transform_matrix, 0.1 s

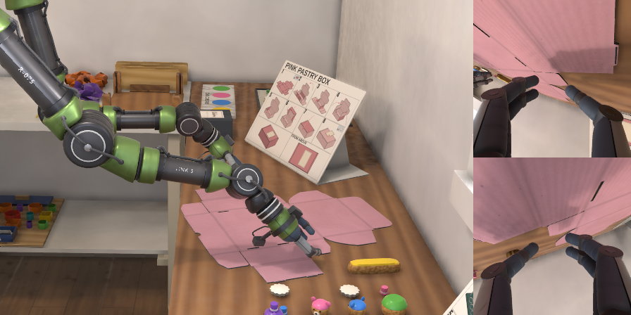R 792 -119 903, 63 45 -63, -32 89 31, 40, tips 0 -29 146, 12 28 147, -12 28 147. L 656 242 904, 64 -43 -64, 30 90 -31, 40, tips 0 29 145, 12 -28 147, -12 -28 147. Base. Camera 555 -1640 1690, 4 93 -36, 100 -3 3
right matrix: -0.707 -0.318 0.631 0.792 -0.003 0.895 0.447 -0.119 -0.707 0.314 -0.634 0.903; gripper: 0.040; thumb: 0.000 -0.029 0.146; index: 0.012 0.028 0.147; middle: -0.012 0.028 0.147
left matrix: -0.709 0.304 0.636 0.656 0.000 0.902 -0.431 0.242 -0.705 -0.306 -0.640 0.904; gripper: 0.040; thumb: 0.000 0.029 0.145; index: 0.012 -0.028 0.147; middle: -0.012 -0.028 0.147
base: 0.000 0.000 0.000

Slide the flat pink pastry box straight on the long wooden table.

right matrix: -0.708 -0.317 0.631 0.793 -0.003 0.895 0.446 -0.119 -0.706 0.314 -0.635 0.903
left matrix: -0.709 0.304 0.636 0.657 0.000 0.902 -0.431 0.241 -0.705 -0.305 -0.640 0.903; thumb: 0.000 0.030 0.145
